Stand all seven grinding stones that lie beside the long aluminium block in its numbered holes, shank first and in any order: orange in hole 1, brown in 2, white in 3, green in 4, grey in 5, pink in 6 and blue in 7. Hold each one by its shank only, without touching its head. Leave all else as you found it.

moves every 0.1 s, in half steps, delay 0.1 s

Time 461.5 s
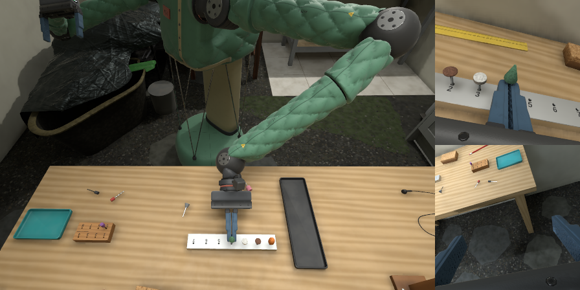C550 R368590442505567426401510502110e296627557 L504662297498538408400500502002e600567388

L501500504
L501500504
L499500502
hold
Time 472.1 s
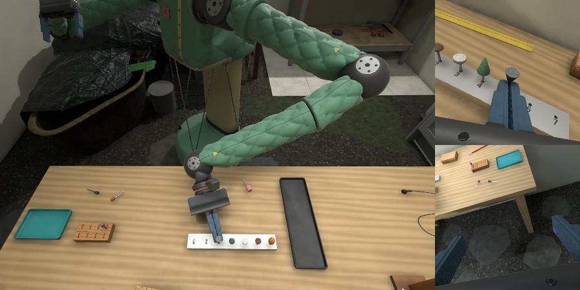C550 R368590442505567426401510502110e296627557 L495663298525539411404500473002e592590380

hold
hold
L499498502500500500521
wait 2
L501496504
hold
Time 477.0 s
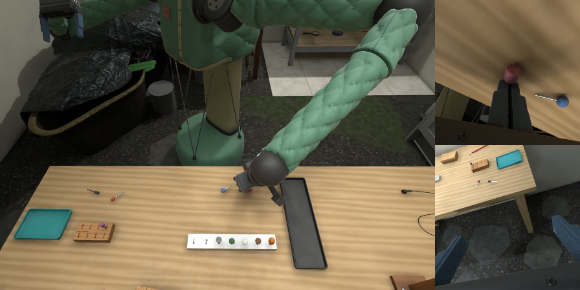C550 R368590442505567426401510502110e296627557 L518667346484592536409500459002e611558401

L499482502
L498466499496500499500
L488454482477504500500
L473452463454510502500
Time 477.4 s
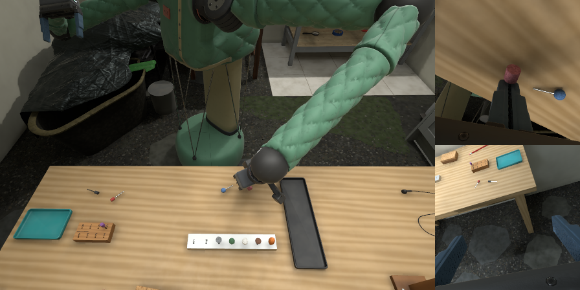C550 R368590442505567426401510502110e296627557 L517664345484593533409499459002e611557402

L463460448437514501500
L458470436432514500500
L453478431432514498500
L448482425433514496500
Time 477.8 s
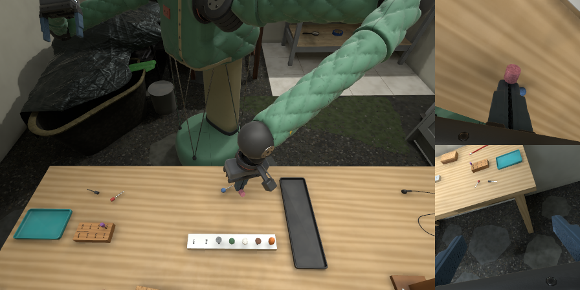C550 R368590442505567426401510502110e296627557 L510656333486599493405484472002e613553406

L447486421431514493500e481540464
L447488423432512489500e476554454
L447490423433512486500e469566446
L448494425432510483500
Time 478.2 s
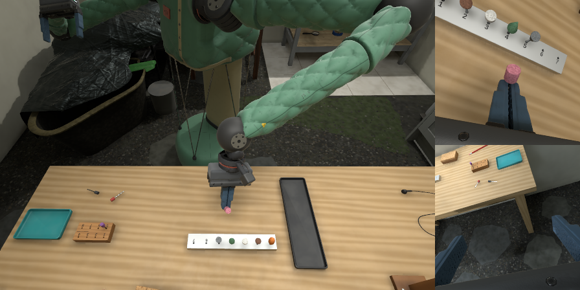C550 R368590442505567426401510502110e296627557 L499654317489586449402482490002e610558400

L453502431431508481500
L457506438433506481500
L464514450441504481500
L471522463452502485500
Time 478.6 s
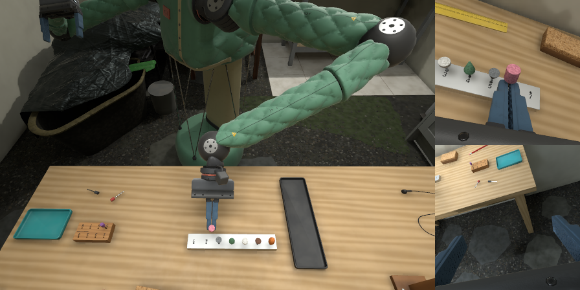C550 R368590442505567426401510502110e296627557 L489655302495555416400493502002e602572389

L485524481472500490500
L495520495
L501512504
L501506504
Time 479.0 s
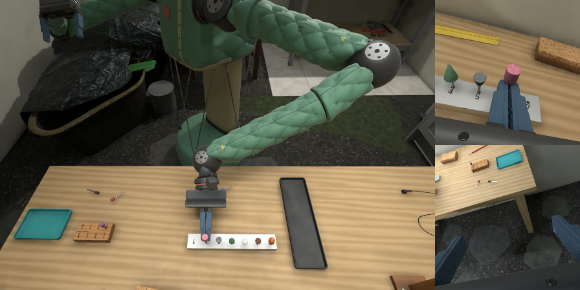C550 R368590442505567426401510502110e296627557 L487660298498540408400500502002e597583383

hold
L500500500
hold
hold
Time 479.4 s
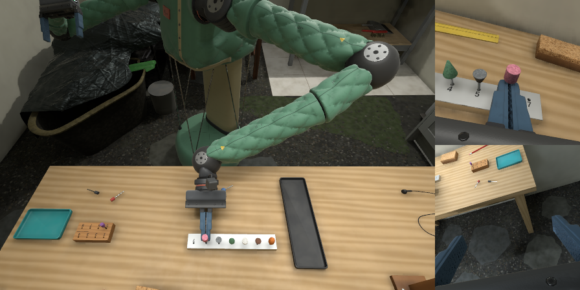C550 R368590442505567426401510502110e296627557 L486661298498540409400500502002e596584383

hold
L501498504
L501500504
L501500504
L501500502
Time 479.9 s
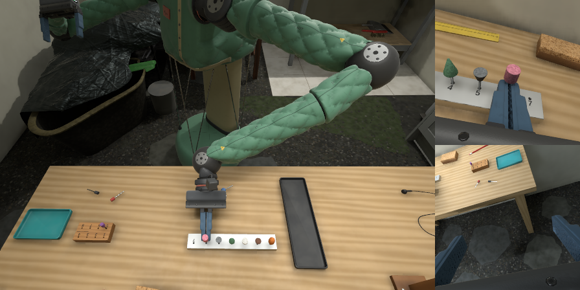C550 R368590442505567426401510502110e296627557 L487662298498540409400500502002e596584383

L501500502
L499500502
L499500502
hold
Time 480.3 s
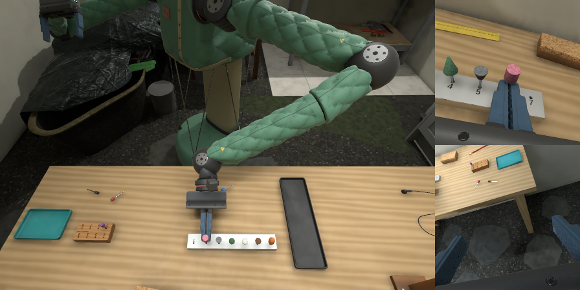C550 R368590442505567426401510502110e296627557 L487662298498540408400500502002e596584382

L501500502
hold
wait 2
L501494504500500500521
hold
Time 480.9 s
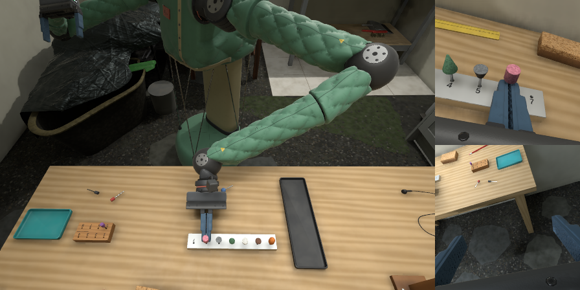C550 R368590442505567426401510502110e296627557 L487663298498540409400500502002e596584382

L499496502
hold
L499496502
hold
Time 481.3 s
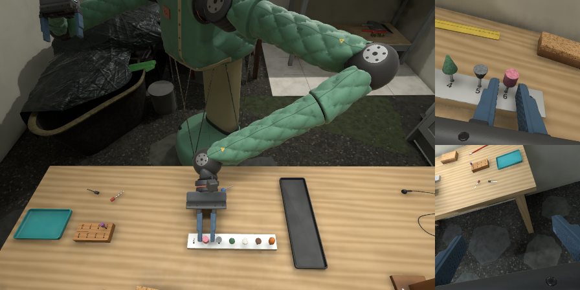C550 R368590442505567426401510502110e296627557 L487663298498541409400500503023e596584382

hold
L502488515
L502480530501500498500
L507474550514504485500
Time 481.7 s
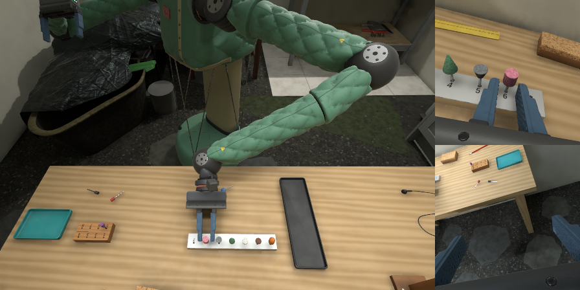C550 R368590442505567426401510502110e296627557 L487662300498541409400500503023e597583383

L513474564530508473500
L519478566543512464500
L522484562551516458500
L526490561556522457500
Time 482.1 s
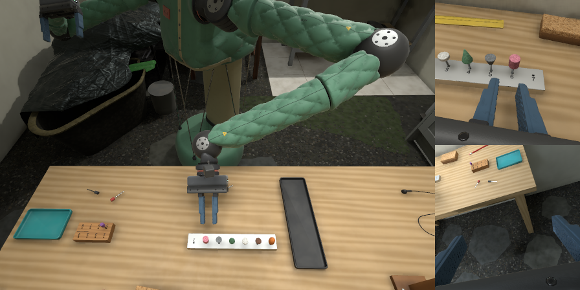C550 R368590442505567426401510502110e296627557 L489658310501557418402515509023e600576386

L528492564558524462500
L529494566557526466500e511488511
L529496566559530469500
L530500564559532473500
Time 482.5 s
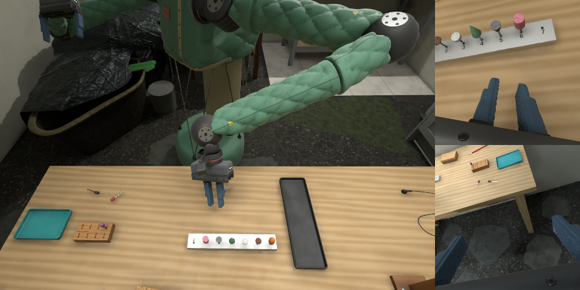C550 R368590442505567426401510502110e296627557 L495657323509583445412533535023e603569390

L529500560563534476500
L526504555561536482500
L523508550562536486500
L520512541555530490500
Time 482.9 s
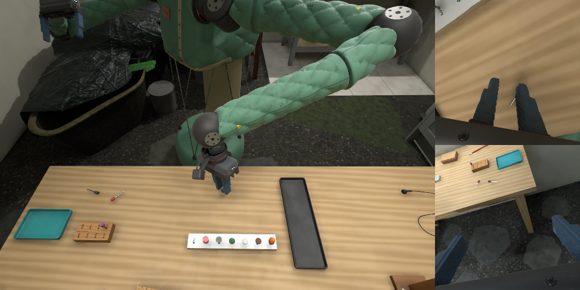C550 R368590442505567426401510502110e296627557 L501658337516598486433521571023e604568391

L516514533547526495500
L511514522532518498500
L507514512515508498500
L502508507504502499500
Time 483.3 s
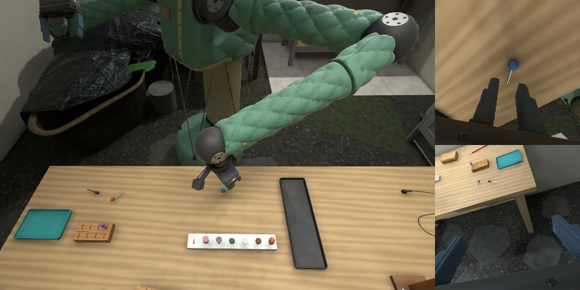C550 R368590442505567426401510502110e296627557 L504661342519598510445502584023e602570389

hold
L501496502500500500500
hold
L499498502
L499506502
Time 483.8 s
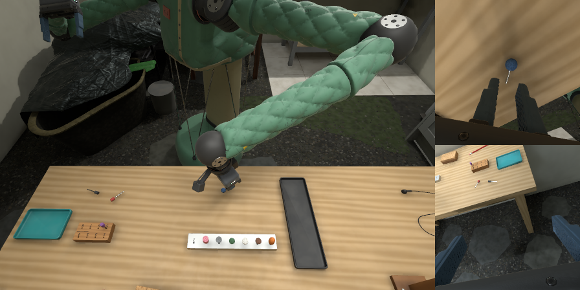C550 R368590442505567426401510502110e296627557 L504663343519597512446500584023e602571389

L501514502
L501518502500498500500
L501518502
L501514502
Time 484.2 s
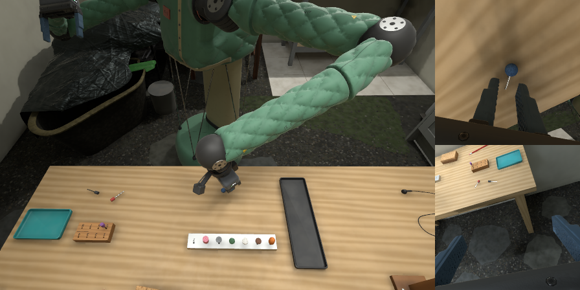C550 R368590442505567426401510502110e296627557 L504666342519597513445500584023e601572388

L501506502
hold
L499498502
hold
hold
